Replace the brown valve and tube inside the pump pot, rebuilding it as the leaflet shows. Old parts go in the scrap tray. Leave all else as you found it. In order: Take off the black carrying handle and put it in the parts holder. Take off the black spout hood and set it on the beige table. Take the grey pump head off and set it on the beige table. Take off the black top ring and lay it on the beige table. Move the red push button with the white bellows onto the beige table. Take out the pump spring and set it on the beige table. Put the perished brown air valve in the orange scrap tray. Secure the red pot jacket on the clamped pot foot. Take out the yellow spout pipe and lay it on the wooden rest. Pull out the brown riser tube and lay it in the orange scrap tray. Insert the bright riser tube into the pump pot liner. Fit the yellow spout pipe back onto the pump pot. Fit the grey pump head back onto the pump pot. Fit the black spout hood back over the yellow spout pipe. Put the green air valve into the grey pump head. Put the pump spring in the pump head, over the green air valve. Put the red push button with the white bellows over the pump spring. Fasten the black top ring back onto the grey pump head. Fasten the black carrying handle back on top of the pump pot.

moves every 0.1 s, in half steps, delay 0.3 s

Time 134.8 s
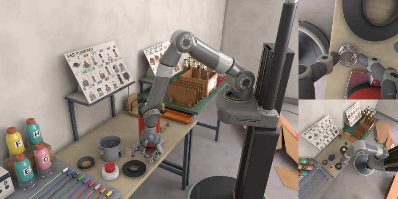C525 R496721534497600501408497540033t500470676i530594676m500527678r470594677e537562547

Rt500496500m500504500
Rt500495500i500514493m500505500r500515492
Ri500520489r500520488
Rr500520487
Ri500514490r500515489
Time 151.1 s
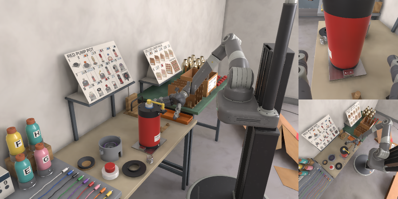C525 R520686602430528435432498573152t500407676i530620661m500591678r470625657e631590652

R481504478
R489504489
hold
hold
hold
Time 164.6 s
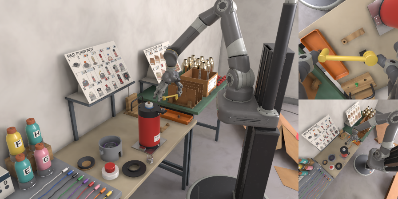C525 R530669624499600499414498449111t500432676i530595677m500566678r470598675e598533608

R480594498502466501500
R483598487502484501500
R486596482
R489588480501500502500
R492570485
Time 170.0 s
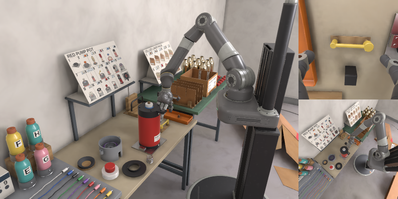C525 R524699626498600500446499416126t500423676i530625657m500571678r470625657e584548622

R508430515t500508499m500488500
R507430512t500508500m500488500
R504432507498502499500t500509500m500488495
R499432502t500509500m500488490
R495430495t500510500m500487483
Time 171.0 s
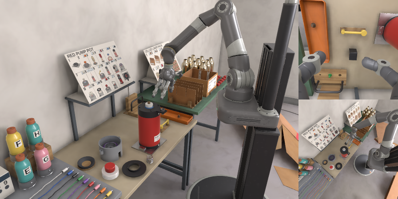C525 R525661628497600500445498416063t500446676i530625657m500533661r470625657e603531606

R466480443t500511488m500496500
R467482441t500509493e486498490
R467480439498502499500t500507498
R467480441t500505500m500499500
R465482440t500505500
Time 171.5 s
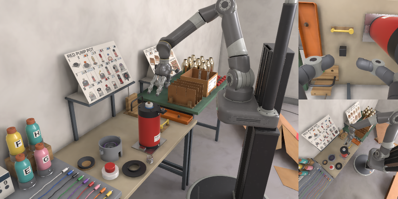C525 R517652614498600499445498416034t500466659i530625657m500523660r470625657e599528600

R467482441m500498499r500499501
R467482441t500504499i500497503m500496498r500497503
R467480441t500499500i500500499m500499500r500499500
R465482440t500502499i500499501m500497499r500499500
R467486439t500502500i500501499m500502501r500502498
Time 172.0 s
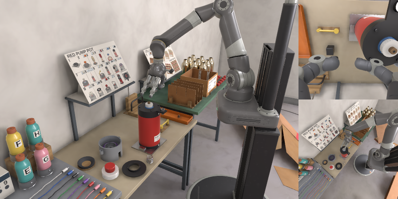C525 R507646598499600499444498417025t500473658i530625657m500521660r470625657e593528596

R469500441i500502498m500499500r500503497
R471518446i500503497m500502501r500505496
R477538463i500503497r500505496
R488552482i500504496
R498548493e478520521
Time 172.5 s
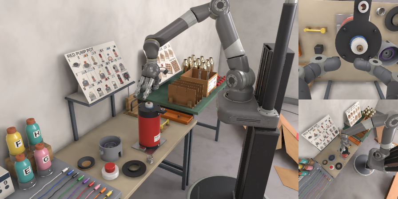C525 R498644581499600499444498417021t500475657i530622660m500520659r470620661e585530594

R501532498i500504496m500501500r500501499e487514517
R500514500e496504507
Re499500502
hold
hold
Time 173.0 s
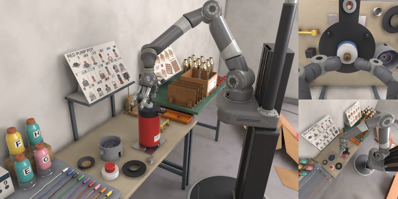C525 R496655578499600498444498417023t500475657i530622660m500521660r470625657e578534597

R499508502
R499514502
R499516502
R499516502
R500510500
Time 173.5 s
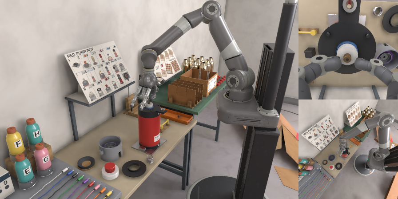C525 R495656578499600498444498417023t500476657i530622660m500522660r470625657e578535598

hold
Rt500504500i500503497m500496500
Rt500505500m500495500
hold
Rt500504501m500495500
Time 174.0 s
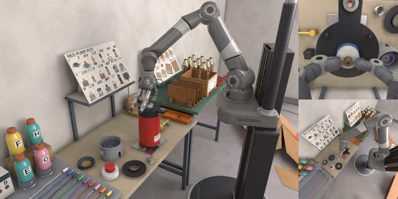C525 R495658578499600498444498417023t500476657i530622660m500521660r470625657e577535599

Rm500495500
Rt500499500m500499499
Rt500500498i500502498m500496497r500497503
Rt500502498i500497502m500494496r500493506
Rt500503498i500494505r500493506
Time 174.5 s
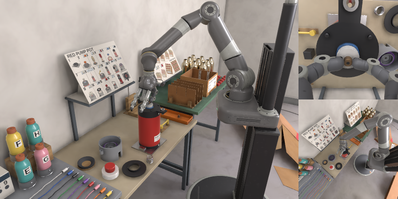C525 R495658578499600498444498417013t500480658i530621661m500516661r470625657e577535598

Rt500504498i500493505m500493497r500492506
Rt500504499i500495503r500492506
Rt500503500i500496503m500496499r500492506
Rt500502500i500495503m500498500r500492505
Ri500498501r500495503
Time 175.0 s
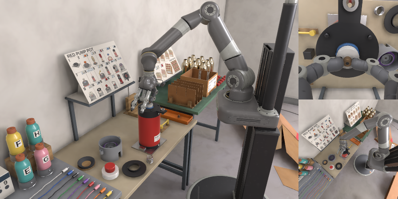C525 R495659578499600498444498417011t500480657i530612668m500515659r470616664e577535599

R500496500i500502498r500498501
R500488500i500501499r500498501
R500476500
R500466500i500498501m500497498r500499500
R500452500
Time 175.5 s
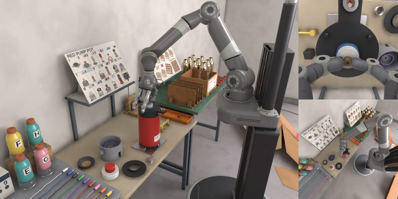C525 R495658578499600498444498417012t500480658i530609669m500515660r470607670e577535598

R500438500
R500422500
R500412500i500499500m500496498
R500406500i500497502r500498501
R500406500t500503498i500494503m500495497r500495503
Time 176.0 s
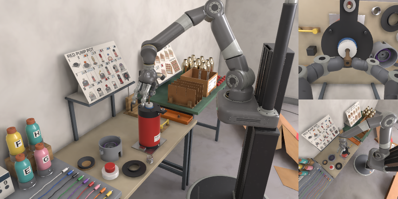C525 R495645578498600498444498417012t500480658i530607670m500516660r470606670e584530593

R500406500i500492504m500494497r500493504
R500406500t500504498i500493504m500493497r500493504e521488483
R498404499i500495503r500494503
R499406504t500505498i500496502m500493497
R502418515r500497501
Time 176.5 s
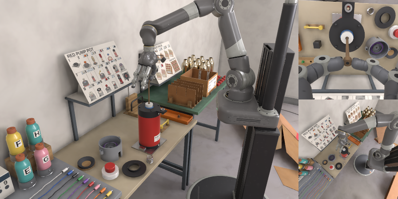C525 R495619578498600498445498417012t500480657i530600674m500515660r470600673e593524585

R505436535
R507476566
R510512590
R511530601
R514532599
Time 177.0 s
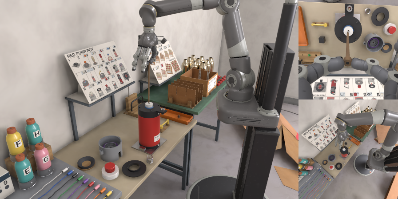C525 R496597583498600498445498417011t500481657i530595676m500515660r470595676e596522582

R512532597t500504498i500499500e503514542
R512534597t500503499m500494498
R512540597500500500500i500501500m500495498
R512544593t500502500i500505498m500497499r500504498
R510548590t500502499i500507497m500496498r500507497
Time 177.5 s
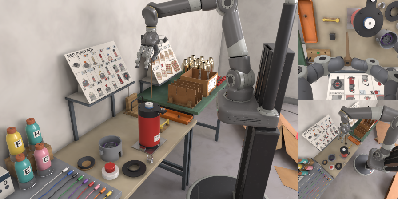C525 R500605610499600498445497417011t500481657i530594676m500515660r470595676e597526593

R511552588t500503498i500505498m500495497r500506498
R512556584i500504498m500496498r500504498
R510560582i500501499m500495497
R510564577i500498501m500494497r500498501e496534553
R510566577t500504499i500496502m500493497r500496502
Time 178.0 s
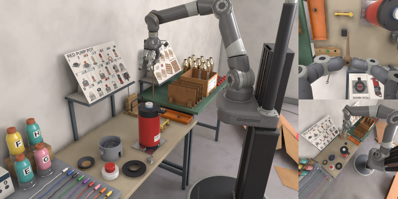C525 R503619635499600497445497417011t500480658i530601674m500515660r470601673e595532606

R510568577t500504498i500495502r500495503
R510568575t500505498i500496502m500492496r500496502
R509568573i500497501r500497501
R511566574
R510562569
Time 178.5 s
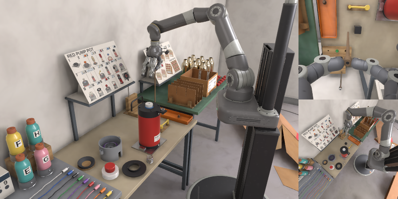C525 R507637657499600497444497417011t500481658i530597675m500515660r470598675e593543620

R507558558
R504552537
R501544517e498524520
R500532506e502516515
R499520502t500504498m500493497r500499501
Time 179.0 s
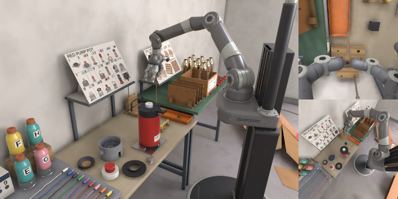C525 R509655675499600497444497417011t500481658i530595676m500515660r470595676e590554630

R500508500t500503499i500501500m500496498r500501500
Rt500502499i500506498m500496499r500505498
Ri500508496r500508496
Ri500508496m500496498r500508496
Ri500506497r500506496
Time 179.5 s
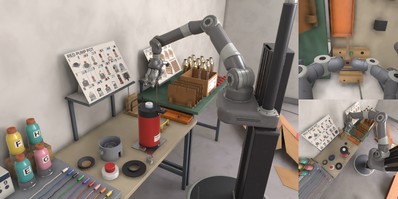C525 R509661677499600498444497417011t500481658i530596676m500515660r470596676e591557633

R500508500
R501518504i500502499r500503498
R504530507
R504536507
R503534505
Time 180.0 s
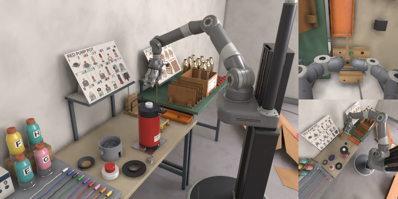C525 R509663677499600498444497417012t500481658i530606671m500515661r470605671e590558633

R501528502
R500520500
R501512498
R508508494
R515508492t500503499i500499500m500495498r500498501
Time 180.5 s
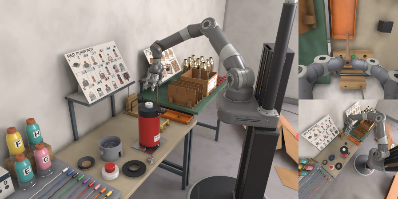C525 R510671678499600498444497417012t500481658i530606671m500515660r470607670e589561636

R520504489i500498501m500494498r500496503
R523500486i500497502m500495498r500495503
R530502481i500497502m500497499
R535504479t500502499i500499500r500500499
R540508476i500502499r500503498
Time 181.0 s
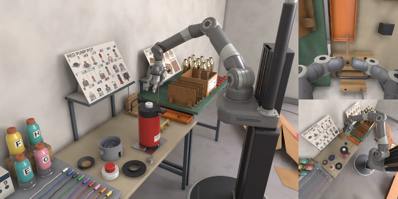C525 R513672676499600498444498417010t500481657i530605671m500514660r470605671e592559635

R543510472i500503498r500504498e533482495
R545514471i500503498
R548518470
R550522468r500501499
R553528465
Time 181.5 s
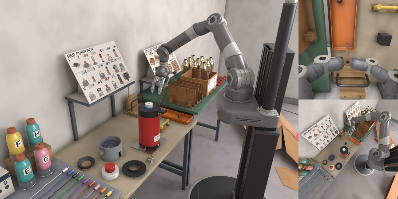C525 R524674669498600498444498417010t500481657i530605671m500514660r470605671e601553632

R553532467
R551536466
R546538467501500498500
R543542466503500497500
R540548468
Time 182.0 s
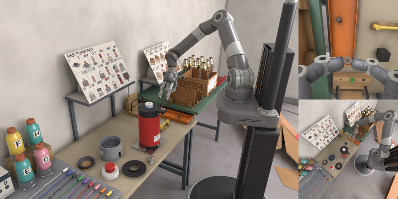C525 R538682660498600498444498417010t500481657i530606670m500514660r470607670e607548630

R538550469502500499500m500497499e496506505
R537552473503500497500t500503499i500499501m500496499r500498501e490510507
R534556474503500497500i500496502m500495498r500496503
R529558477502500499500t500503499i500493504m500494497r500495503
R528560481504500499500t500504499i500493504r500493504
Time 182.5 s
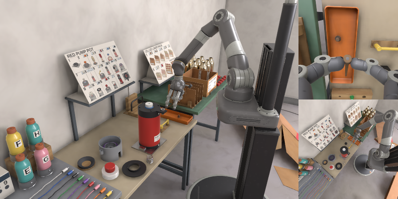C525 R549695651500600500444500417010t500481657i530606670m500514660r470607670e606549630

R525562484505500497500t500504498i500493503m500493496r500493504
R521562485i500495502r500494503
R517554490502500499500t500505497m500492496r500496502
R514546496i500499501
R509532496
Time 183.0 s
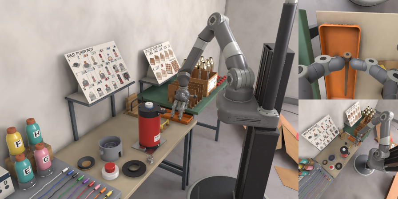C525 R557712646503600503444504417008t500482658i530597675m500513660r470598675e596555633

R504520499t500504498m500494497e488514505
R502510499t500501499m500498499e495508503
Rt500499500i500500499m500501500e498502501
Rt500498500m500502500
Rt500496500m500504500
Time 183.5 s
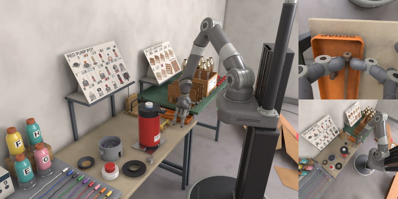C525 R560722644503600504444505417008t500482658i530596676m500513660r470596676e590560635

Rt500494500i500512494m500508500r500512493
Rt500496500i500516491r500517491
Ri500521488r500517490
Ri500514491r500515489
Ri500512491r500512490
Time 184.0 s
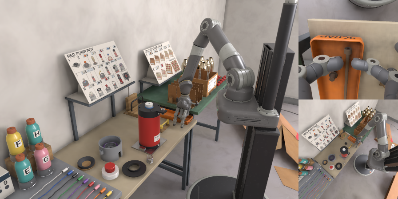C525 R560722644503600504444505417018t500477658i530602673m500519660r470601673e590560635

Ri500507494r500509492
Rr500506496
hold
hold
R500488500i500501499
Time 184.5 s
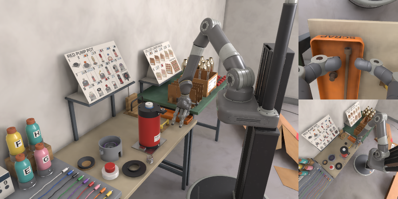C525 R560722644503600504444505417022t500476658i530623659m500521660r470622658e590560635

R500472500t500499500m500502500
R500454500
R496442501500502500500
R476440510499518504500t500499500
R457446519498538506500
